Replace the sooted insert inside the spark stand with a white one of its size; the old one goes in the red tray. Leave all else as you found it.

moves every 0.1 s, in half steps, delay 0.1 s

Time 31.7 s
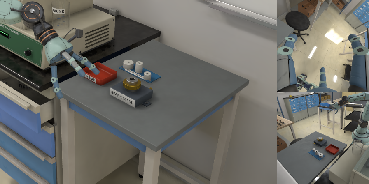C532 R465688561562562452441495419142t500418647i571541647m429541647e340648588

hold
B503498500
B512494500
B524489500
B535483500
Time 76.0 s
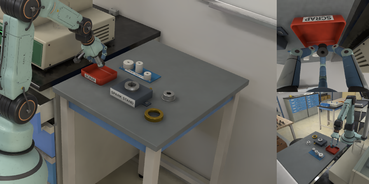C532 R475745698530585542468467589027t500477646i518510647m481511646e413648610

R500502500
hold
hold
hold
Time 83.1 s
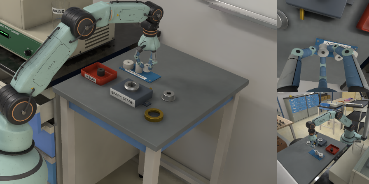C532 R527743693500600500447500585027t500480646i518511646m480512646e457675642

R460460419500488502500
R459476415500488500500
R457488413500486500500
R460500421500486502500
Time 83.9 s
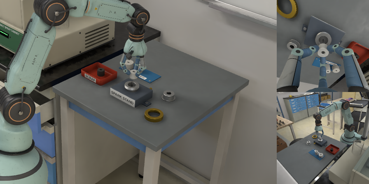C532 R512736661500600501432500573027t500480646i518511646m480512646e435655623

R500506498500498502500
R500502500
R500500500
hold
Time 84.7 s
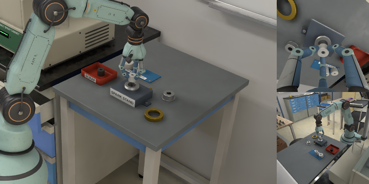C532 R511738660499600500430499571027t500480646i518511646m480512646e435655623

R500518500
R500518500500500498500
R500518502
R500518502
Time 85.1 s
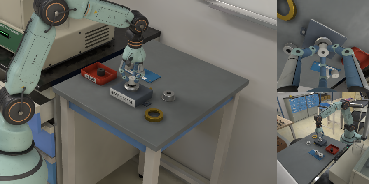C532 R511742659500600500430500571027t500480646i519510646m481512646e436655624

R502516502
R502512502
R500508502
hold
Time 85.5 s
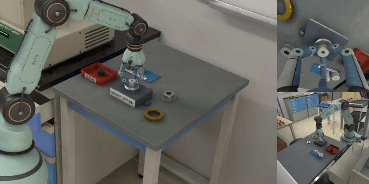C532 R511745659500600500430500571027t500480646i519510646m481511646e437656624

R502504502
hold
Ri484492492
Rt500507498i491496497m507495497
Rt500499500i499500500m501500500
Rt500498500i502501500m498501500
Rt500496500i503502500m496502500
Rt500489500i508505500m490505500
Rt500485500i512508500m489506501
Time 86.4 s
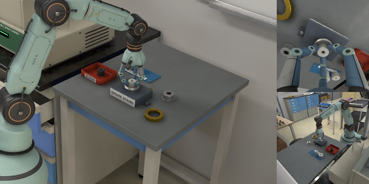C532 R511746660500600500430500571032t500477646i522511646m479512646e437656624

Rt500490500i509506500
Ri504503500
hold
hold
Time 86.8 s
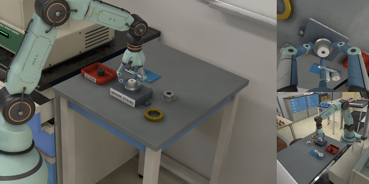C532 R511746660500600500430500571057t500463647i532518647m469518647e437656624

R500498500
hold
R500492500
R500482500
R508474500500498500500
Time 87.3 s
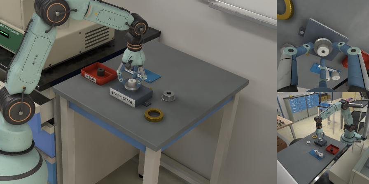C532 R511745660500600500430500571057t500463647i532518647m469518647e437656624

R523468498500494500500
R545472498500492500500
R571480499500490500500
R590492499500488500500
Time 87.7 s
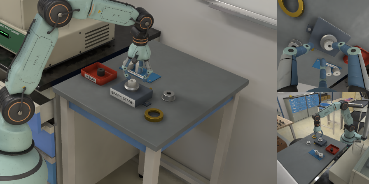C532 R518738659500600501427500568057t500463647i532518647m469518647e439657624

R596504500500486500500
R596518498500486500500
R590530499500488500500
R578540498500488498500
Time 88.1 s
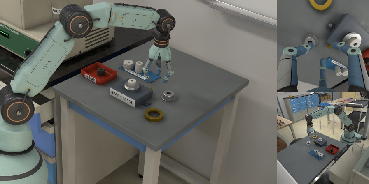C532 R537739659499600500421499561057t500463647i532518647m469518647e457668628

R557550499500488498500
R533546498500488498500
R514532499500490498500
R504518501
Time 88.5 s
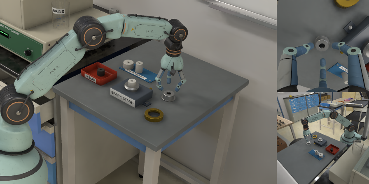C532 R550749659499600500415499553057t500463647i532518647m469518647e468679630

R500508500500498498500
R500502500
hold
hold
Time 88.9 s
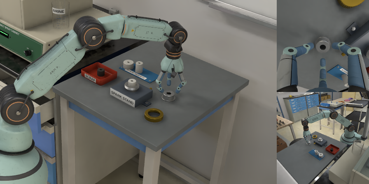C532 R550751659500600501414500551057t500463647i532518647m469518647e469679630

R500508500
R500516500
R500524502498500502500
R502528502
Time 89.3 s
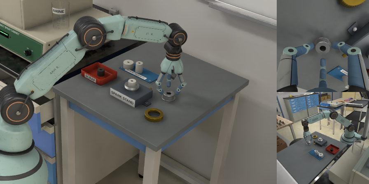C532 R550753659500600500414500551057t500463647i532518647m469518647e469679630

R502526502500500500500
R500518500
hold
hold
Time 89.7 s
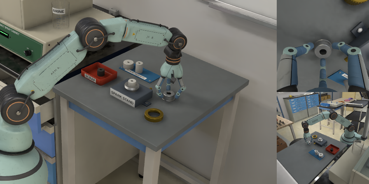C532 R550758659500600500414500551057t500463647i532518647m469518647e470681631

hold
Rt500505500i496498500m504497500
hold
Rt500505500i496498500m505497500
R500502500t500505500i496498500m505498500
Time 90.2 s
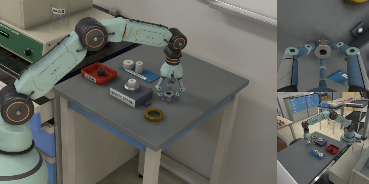C532 R550758659500600500414500551050t500467647i529517647m471516647e470681631

Rt500505500i496498500m505498500
Rt500500499i500499500m502499500
Rt500505498i494496497m506496497
Rt500510497i487492495m512492495
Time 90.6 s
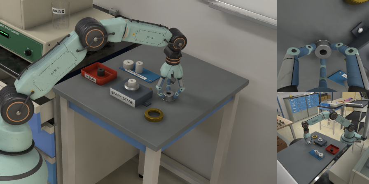C532 R550758659500600500414500551045t500470647i527516647m474515647e470681631

R500500500t500514495i483491493m517490492
hold
R500496500
R500488500
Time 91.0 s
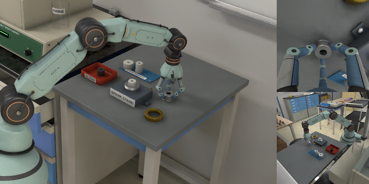C532 R550758659500600500414500551042t500471646i526515646m476514646e470681631

R498470500500498500500
R492450500500494500500
R478432500500492500500
R455422502500490500500
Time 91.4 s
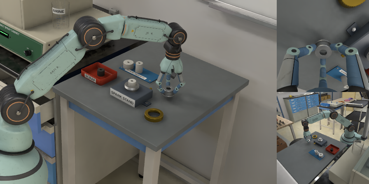C532 R549750659500600500413500549042t500471646i526515646m476514646e469679630

R433428502500488500500
R416442501500486500500
R404458500500486500500t500512496m515490494
R398476501500488502500
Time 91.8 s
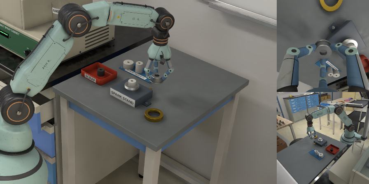C532 R534736659501600500408501540042t500471646i526515646m476514646e455667628

R404492502500488502500
R418504501500488502500
R439514501500488502500
R465518500500490500500
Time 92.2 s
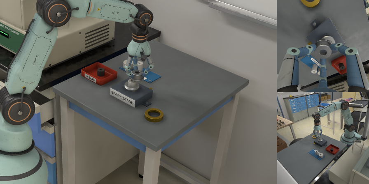C532 R516735660500600500405500533042t500471646i526515646m476514646e438656624

R486514501500494500500
hold
hold
hold
R502502498500500502500
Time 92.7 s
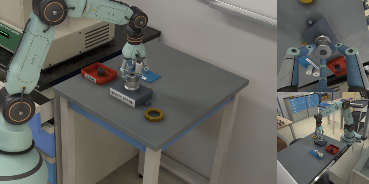C532 R511738660500600500404500528042t500471646i526515646m476514646e435655623

R504506499
R502510500
R500514500
R500516500
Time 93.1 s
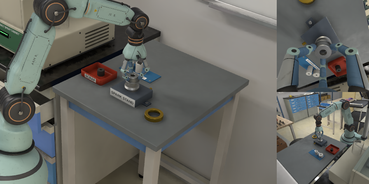C532 R511739660500600500404500528042t500471646i526515646m476514646e436655623

R500516500
R500514500m515489493
R500510500
hold
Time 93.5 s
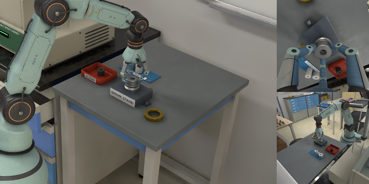C532 R511743660499600500404500528042t500471646i526515646m476514646e437656624

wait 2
R500500500t500506498i492495497m508495497
Rt500501500i499500500m501500500
Rt500498500i502501500m498501500
Rt500496500i503502500m497502500
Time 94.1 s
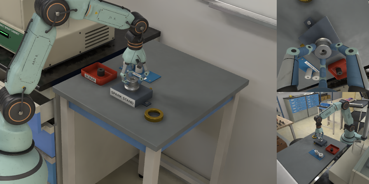C532 R511744660500600500404500528044t500470646i527515646m475515647e437656624

Rt500490500i509505500m490506500
Rt500481500i517510500m482510500
Ri513508500m485508500
Rt500491500m491505500
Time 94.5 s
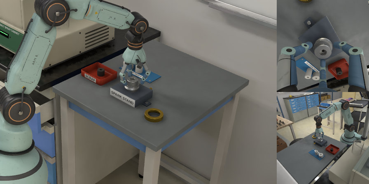C532 R511744660500600500404500528073t500455647i538522647m462522647e437656624

hold
hold
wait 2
R500492500
R500482500
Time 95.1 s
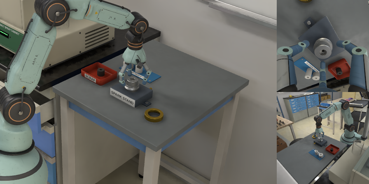C532 R511744660500600500404500528083t500450647i543525646m457525647e437656624

R506474491
R512472478
R526476458
R541484434
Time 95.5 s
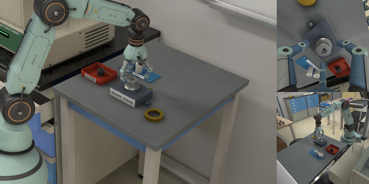C532 R513739657500600500404500528083t500450647i543525646m457525647e436655623

R552496418
R553508410
R553522410
R553536414
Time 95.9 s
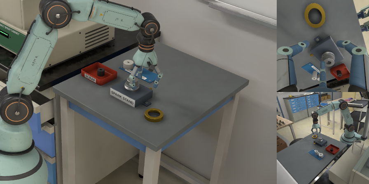C532 R523737641499600500404499528083t500450647i543525646m457525647e441656620

R544548427
R532556447
R518552469
R507536487
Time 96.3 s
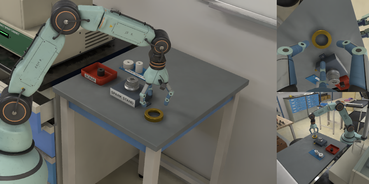C532 R532747625499600500404499528083t500450647i543525646m457525647e450660617

R501522496
hold
R502502502
hold
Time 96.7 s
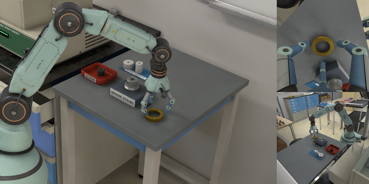C532 R533753623499600500404499528083t500450647i543525646m457525647e452661617

R500500500
hold
hold
R500508500
R500516500
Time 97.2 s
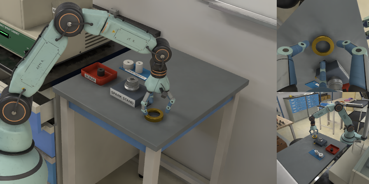C532 R533753623500600500404500528083t500450647i543525646m457525647e452662617

R500522500
R500526500
R498524500
R500518500
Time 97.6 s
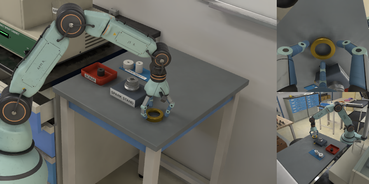C532 R533758623499600500404499528083t500450647i543525646m457525647e453662617

R500510500
hold
hold
Rt500505500i496497500m504498500
hold
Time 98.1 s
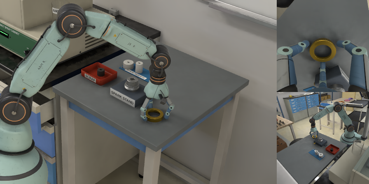C532 R533760623500600500404500528083t500450647i543525646m457525647e454663617

Rt500505500i496497500m504498500
Rt500505500i496497500m504498500
Rt500505500i496498500m505498500
Rt500501500i496498500m505497500
Rt500503499m504497499
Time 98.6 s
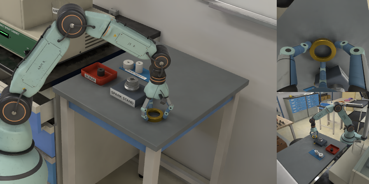C532 R533760623500600500404500528070t500457647i537521647m462522647e454663617

Rt500510498i488493497m512492497
Rt500517496i480489494m520488494
Rt500518495i478488493m522487493
Rt500517496i479488494
R500492500i480488494
R500480502
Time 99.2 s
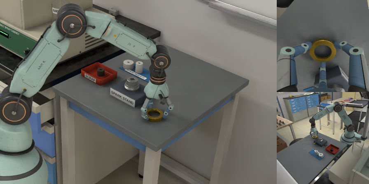C532 R533760623499600500404500528068t500459646i536521646m463522646e454663617

R497458506500494498500
R492438513500486498500
R480426531500480500500
R470424553500476502500
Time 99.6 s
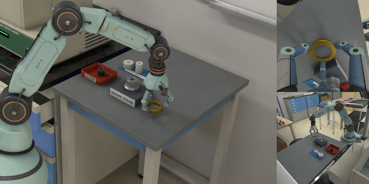C532 R532752624500600500403500523068t500459646i536521646m463522646e450661617

R458434572500474500500
R450450580500474500500
R445468585500476502500
R445480589502474500500
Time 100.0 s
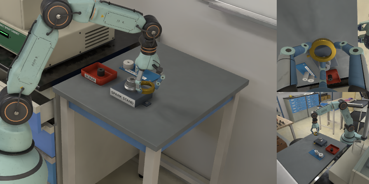C532 R522737641500600499400500502068t500459646i536521646m463522646e441656620

R450494582502474500500
R459504566502476500500
R473512544502480502500
R485512526500484502500
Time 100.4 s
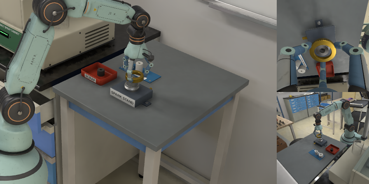C532 R513736656501600500401501485068t500459646i536521646m463522646e435655622

R494508511500490500500
hold
R500498498502500500500
hold
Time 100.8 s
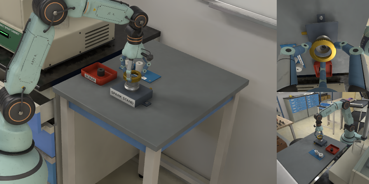C532 R511738660500600500403500477068t500459646i536521646m463522646e435655623

hold
R500502500
R498506500
R498512498
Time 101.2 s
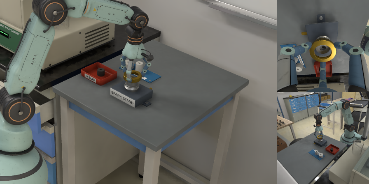C532 R511738660500600500403500477068t500459646i536521646m463522646e435655623

R500516498
R500518500
R500518502
R500518500
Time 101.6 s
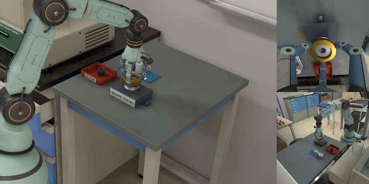C532 R511742659500600500403500477068t500459646i536521646m463522646e436655623

R500518500
R500514500
R500510500
Ri480487494m520486494
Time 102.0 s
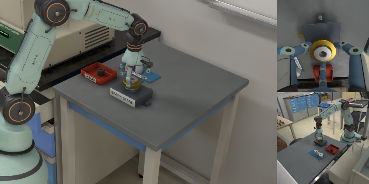C532 R511746659500600500403500477068t500459646i536520646m463522646e437656624

hold
hold
R500502500500528500500
R500502500500558500500
R500502502500582500500
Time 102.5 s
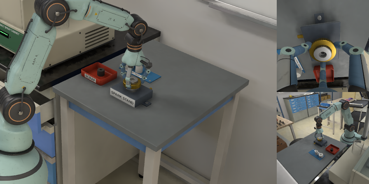C532 R511746659500600500401500485068t500458646i536520646m463522646e437656624

R500502502500600500500
R500502502500610500500
R500502502500610500500
R500502502500610500500i479489494m519485494
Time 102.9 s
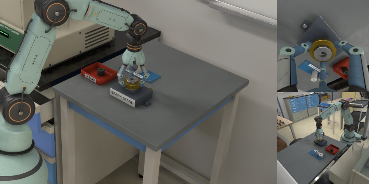C532 R511746659500600500415500553068t500458646i536519646m464521646e437656624

R500502502500610502500
R500502502500610502500
R502502500500608500500
R502502500500608500500
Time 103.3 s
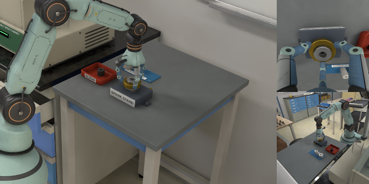C532 R511746660500600500482500598068t500458646i536520646m463521646e437656624

R500502502500612500500
R502502500500610500500
R502502500500610500500
R500502500500608500500
